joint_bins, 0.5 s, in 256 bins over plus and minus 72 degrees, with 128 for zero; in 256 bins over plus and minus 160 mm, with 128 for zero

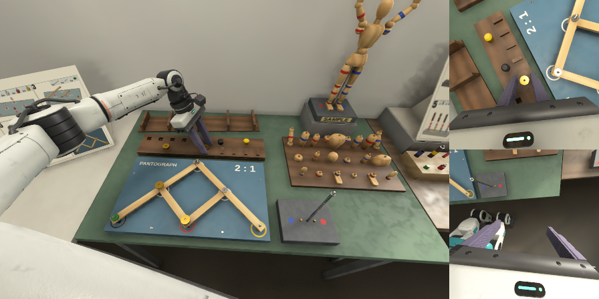R joints 101 85 -70 132 -67 112 -128, 280 -342 300, 0 0 -100, 0 -100 0, 128. L joints 66 34 -71 58 -88 78 -78, 569 215 39, -4 -37 -93, -99 10 0, 35. Torso joints 339. Base. Head 16 50. Camera 144 21 564, 62 18 -76, 28 -96 0

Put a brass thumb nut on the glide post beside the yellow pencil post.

128 128 128 128 128 128 128 255 130 129 128 131 128 130 131 1 128 128 128 128 128 128
